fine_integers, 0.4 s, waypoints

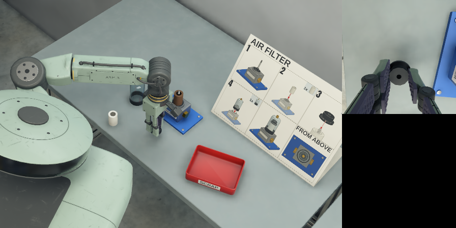R 626 -105 910, 0 0 -100, 94 -33 0, 24. Base. Camera -441 -416 2341, 61 15 -78, 31 -95 6
62554,-10494,91041,25619,18130,-15,2434,0,0,0

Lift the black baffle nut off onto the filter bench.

62370,-10424,87678,27691,14821,-19,1636,-11,4,0
